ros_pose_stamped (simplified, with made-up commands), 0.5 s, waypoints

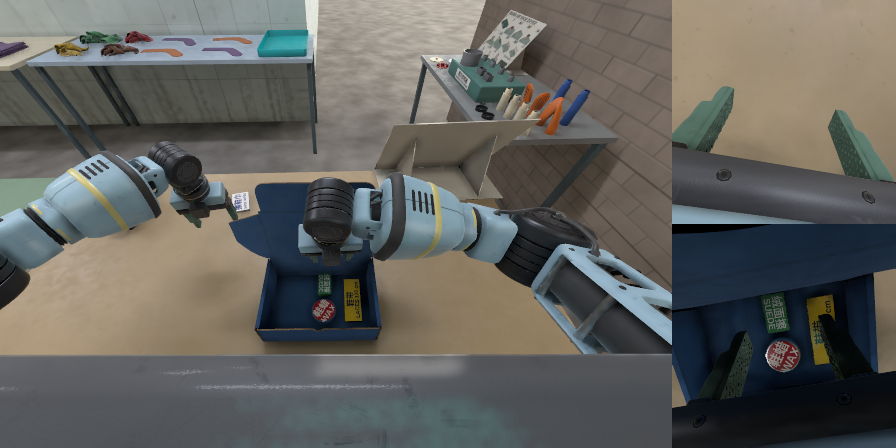R 412 10 971, 27 0 -96, 6 -100 1, 60. L 557 318 927, 18 2 -98, 19 -98 2, 85. Base. Head 0 49. Camera 98 0 1434, 66 0 -75, 0 -100 0
right_pose: {position: {x: 0.4123, y: 0.0100, z: 0.9707}, orientation: {x: 0.990, y: 0.030, z: 0.136, w: 0.003}}
right_gripper: {position: 0.0597}
left_pose: {position: {x: 0.5574, y: 0.3181, z: 0.9274}, orientation: {x: 0.991, y: 0.095, z: 0.091, w: 0.001}}
left_gripper: {position: 0.0853}
base: {forward: 0.0000, left: 0.0000, turn_left: 0.000}
head: {pan: -0.002, tilt: 0.851}

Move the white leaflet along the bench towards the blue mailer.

right_pose: {position: {x: 0.4182, y: -0.1017, z: 1.0623}, orientation: {x: 0.974, y: 0.166, z: 0.152, w: 0.039}}
left_pose: {position: {x: 0.5840, y: 0.3123, z: 0.9162}, orientation: {x: 0.989, y: 0.118, z: 0.085, w: -0.002}}
head: {pan: -0.001, tilt: 0.850}
